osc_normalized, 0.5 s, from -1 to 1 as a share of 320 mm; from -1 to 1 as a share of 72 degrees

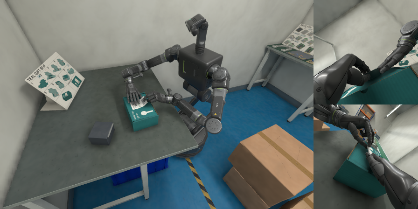R 529 -104 844, 9 30 -95, 26 91 32, 32, tips 55 104 75, 27 146 94, 4 155 100, -17 146 97, -40 123 86. L 499 -2 918, 82 -41 -39, -40 7 -91, 0, tips 15 -39 124, 24 -52 125, 6 -51 126, -10 -42 59, -21 -40 54. Base. Camera 863 650 1569, -42 -60 -68, -83 56 2

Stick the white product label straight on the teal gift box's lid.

[0.000, 0.001, -0.009, 0.000, 0.000, 0.000, 0.40, 0.000, 0.000, 0.000, -0.003, -0.006, 0.004, 0.001, -0.003, 0.003, -0.001, 0.003, -0.004, 0.000, 0.000, 0.000, 0.001, -0.001, 0.000, 0.000, 0.000, 0.000, 1.00, 0.000, 0.000, 0.000, 0.000, 0.000, 0.000, 0.000, 0.000, 0.000, 0.000, 0.000, 0.000, 0.000, 0.000, 0.000, 0.000, 0.000, 0.000]
